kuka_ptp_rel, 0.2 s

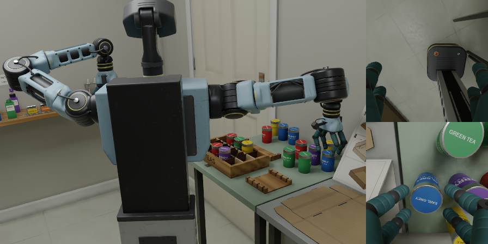R joints 57 111 -77 95 -79 71 133, 285 -611 85, 0 1 -100, 86 50 0, 44, tips 18 -30 131, 19 30 131, -19 30 131, -19 -30 131. L joints 139 63 -111 125 -59 97 -30, 346 222 293, 0 0 -100, 0 -100 0, 112, tips 19 66 131, 19 -66 131, -19 -66 131, -19 66 131. Torso joints 667. Base. Camera -1002 -151 649, 95 6 -31, 5 -100 -7

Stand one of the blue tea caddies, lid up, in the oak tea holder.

R: PTP_REL {A1 -0.60, A2 -0.61, A3 -1.02, A4 -0.37, A5 -0.04, A6 -1.61, A7 -0.02}
R: GRIP(35.0)
R: SET_thumb({thumb_x -0.5, thumb_y 4.7, thumb_z 0.5})
R: SET_index({index_x 0.0, index_y -5.8, index_z 0.5})
R: SET_middle({middle_x 0.0, middle_y -5.0, middle_z 0.5})
R: SET_ring({ring_x 0.0, ring_y 5.0, ring_z 0.5})
